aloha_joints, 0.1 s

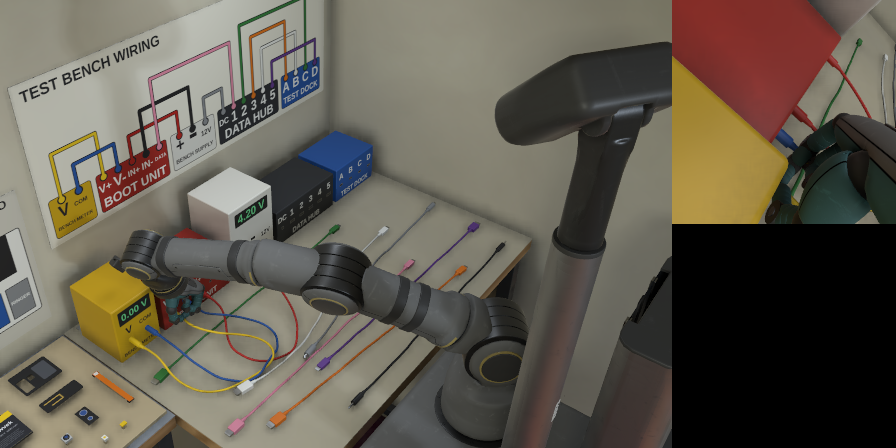R joints -38 59 -29 49 1 84 114, 567 169 37, 6 20 -98, -4 -98 -21, 0, tips 12 34 91, 16 45 93, 6 38 52. Torso joints 502. Base. Camera -225 784 995, 47 -64 -61, -80 -61 2
[-0.670, 1.032, -0.510, 0.857, 0.015, 1.458, 1.994, 0.00, 0.012, 0.034, 0.091, 0.016, 0.045, 0.093, 0.006, 0.038, 0.052, 0.502, 0.000, 0.000, 0.000]

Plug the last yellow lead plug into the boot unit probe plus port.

[-0.662, 1.038, -0.508, 0.844, 0.012, 1.450, 1.978, 0.00, 0.019, 0.056, 0.073, 0.022, 0.022, 0.072, 0.006, 0.038, 0.053, 0.502, 0.000, 0.000, 0.000]
